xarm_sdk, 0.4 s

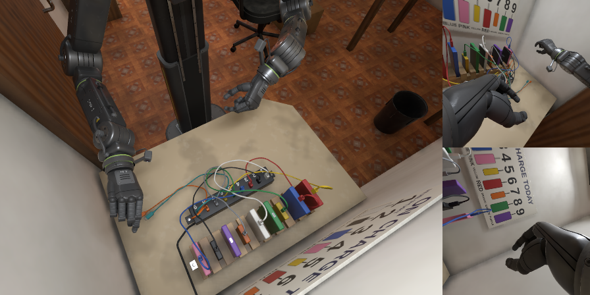R 511 -454 231, 68 -50 -53, 70 22 68, 9, tips 13 24 104, 13 54 105, 5 37 62, -8 34 55, -17 33 50. L 355 -95 212, -54 -67 -52, -83 53 18, 12, tips 13 -23 104, 13 -56 106, 5 -37 62, -8 -34 55, -18 -33 50. Base. Camera 671 -340 759, -35 25 -90, 57 82 1
right.set_servo_cartesian([510.8, -454.3, 230.7, 128.0, 29.9, 74.8])
right.set_gripper_position(94)
right.move_thumb(12.7, 24.0, 104.3)
right.move_index(13.2, 54.4, 105.3)
right.move_middle(5.1, 36.8, 62.3)
right.move_ring(-8.2, 34.0, 55.2)
right.move_little(-17.5, 33.1, 49.8)
left.set_servo_cartesian([354.8, -95.3, 212.0, 160.4, -56.8, -105.8])
left.set_gripper_position(123)
left.move_thumb(12.7, -22.5, 104.2)
left.move_index(12.9, -56.5, 105.6)
left.move_middle(5.5, -37.0, 61.9)
left.move_ring(-8.1, -33.7, 55.2)
left.move_little(-17.7, -32.7, 49.8)
base.move(0.0, 0.0, 0.0)

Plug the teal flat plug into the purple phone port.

right.set_servo_cartesian([482.4, -466.3, 129.3, 148.3, 40.4, 80.5])
right.set_gripper_position(96)
right.move_thumb(12.8, 24.7, 104.7)
right.move_index(13.1, 54.5, 105.3)
right.move_middle(5.0, 36.8, 62.4)
right.move_ring(-8.3, 34.1, 55.1)
right.move_little(-17.7, 32.8, 49.8)
left.set_servo_cartesian([375.6, -86.4, 171.7, 187.3, -57.9, -140.7])
left.set_gripper_position(122)
left.move_thumb(12.9, -22.0, 104.5)
left.move_index(12.5, -56.2, 105.4)
left.move_middle(5.5, -36.8, 61.9)
left.move_ring(-8.1, -34.2, 55.1)
left.move_little(-17.5, -32.7, 49.9)
base.move(0.1, -0.1, 0.0)
